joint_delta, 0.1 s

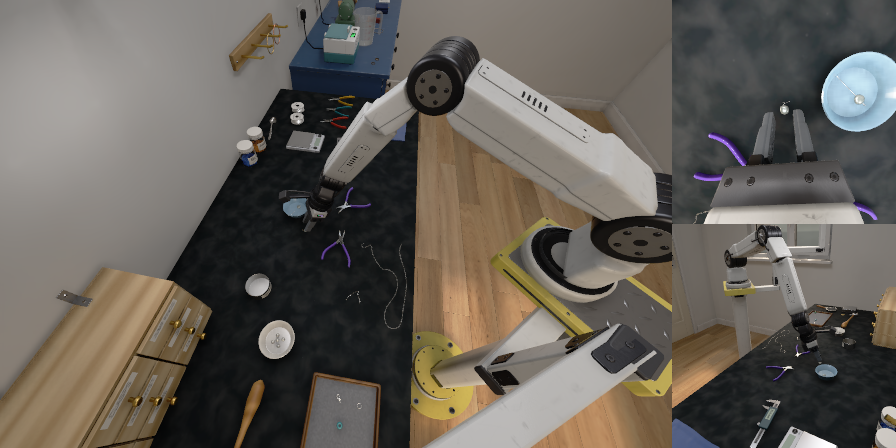R joints -24 67 86 63 21 73, 579 269 795, 13 40 -91, 95 -31 0, 21. Camera 169 440 1435, 47 -31 -83, -56 -83 0

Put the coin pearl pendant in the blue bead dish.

R495525475503498501500
